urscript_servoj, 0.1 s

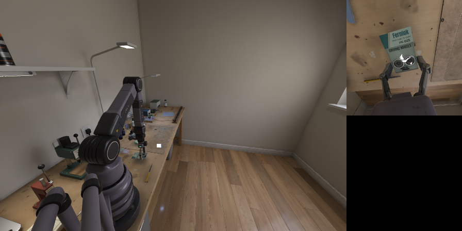R joints -49 54 130 1 -3 85, 208 243 49, 0 0 -100, 60 80 0, 60. Camera 31 -422 605, 51 78 -37, 84 -55 0
servoj([-0.8627, 0.9340, 2.2657, 0.0110, -0.0567, 1.4915])
rq_move(89)

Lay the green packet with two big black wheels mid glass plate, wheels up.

servoj([-0.8606, 0.9235, 2.2189, 0.0290, 0.0008, 1.5106])
rq_move(97)
